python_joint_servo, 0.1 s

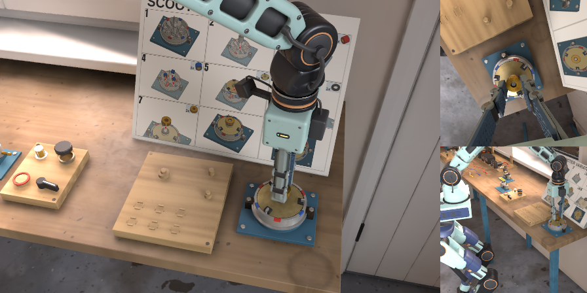R joints 9 41 -19 88 15 53 45, 542 -208 847, 0 0 -100, 98 21 -1, 28. Torso joints 287. Camera 86 -389 1415, 59 40 -71, 55 -84 -1
arm.servo_j([0.157, 0.721, -0.329, 1.539, 0.263, 0.929, 0.786])
arm.gripper.move(0.028)
torso.move(0.287)

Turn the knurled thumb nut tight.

arm.servo_j([0.074, 0.746, -0.452, 1.534, 0.358, 0.948, 1.231])
arm.gripper.move(0.000)
